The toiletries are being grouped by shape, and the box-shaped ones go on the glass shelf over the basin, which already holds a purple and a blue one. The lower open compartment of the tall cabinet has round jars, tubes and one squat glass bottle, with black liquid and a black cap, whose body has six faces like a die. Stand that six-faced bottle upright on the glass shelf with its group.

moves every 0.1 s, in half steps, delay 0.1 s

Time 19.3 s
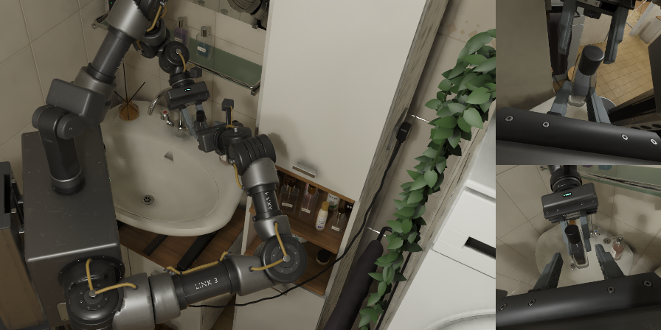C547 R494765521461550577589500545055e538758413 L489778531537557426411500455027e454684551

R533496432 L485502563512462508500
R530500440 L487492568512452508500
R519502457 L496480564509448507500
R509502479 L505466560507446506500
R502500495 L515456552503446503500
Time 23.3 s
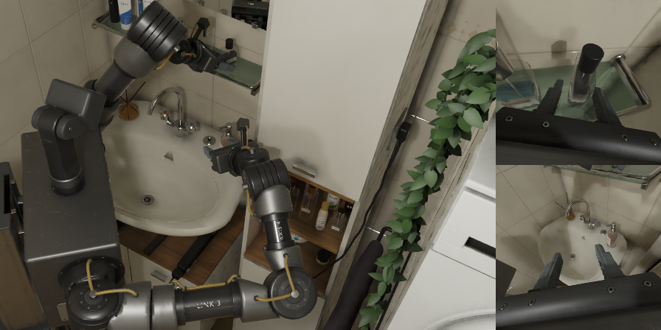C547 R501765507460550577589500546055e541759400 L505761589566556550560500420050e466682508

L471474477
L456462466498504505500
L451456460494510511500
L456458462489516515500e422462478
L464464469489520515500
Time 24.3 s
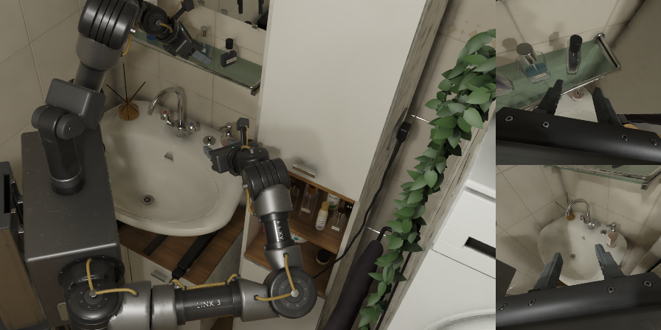C547 R501764507460550577589500546055e541759400 L490747577564571530542500409050e444671500

hold
hold
hold
hold
hold
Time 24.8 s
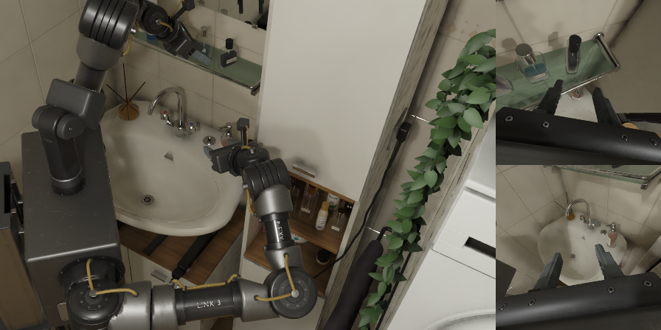C547 R501765507460550577589500546055e541759400 L490747577564571530542500409050e444671500

hold
hold
hold
hold
hold
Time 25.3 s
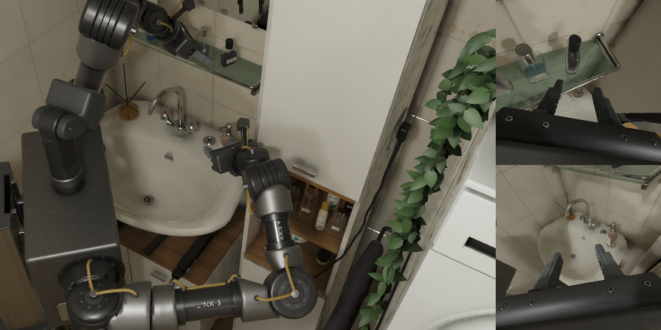C547 R501765507460550577589500546055e541759400 L490747577564571530542500409050e444671500

hold
hold
hold
hold
hold
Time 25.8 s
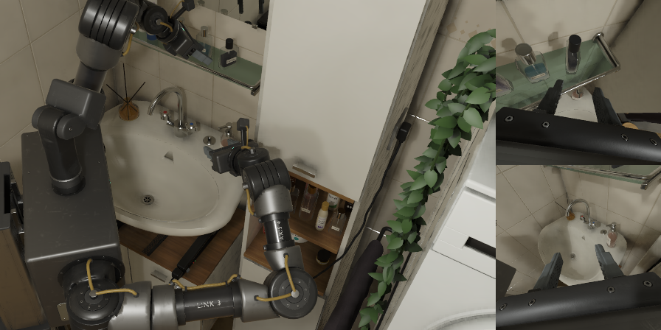C547 R501765507460550577589500546055e541759400 L490747577564571530542500409050e444671500

done
